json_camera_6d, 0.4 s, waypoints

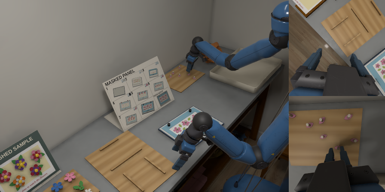R 319 -192 2037, -15 73 67, 53 -51 68, 22. L 134 259 1209, -38 73 57, 8 -59 80, 94. Base. Camera 1107, -4 -81 -59
{"right": {"position": [0.319, -0.192, 2.037], "rotation": [-0.836, -0.451, 0.313, 0.529, -0.511, 0.677], "gripper": 0.022}, "left": {"position": [0.134, 0.259, 1.209], "rotation": [-0.921, -0.351, -0.168, 0.079, -0.591, 0.803], "gripper": 0.094}, "base": [0.000, 0.000, 0.000]}

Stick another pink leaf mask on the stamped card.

{"right": {"position": [0.319, -0.194, 2.040], "rotation": [-0.835, -0.455, 0.310, 0.531, -0.516, 0.672], "gripper": 0.022}, "left": {"position": [0.134, 0.260, 1.208], "rotation": [-0.921, -0.350, -0.168, 0.079, -0.592, 0.802], "gripper": 0.094}, "base": [0.000, 0.000, 0.000]}
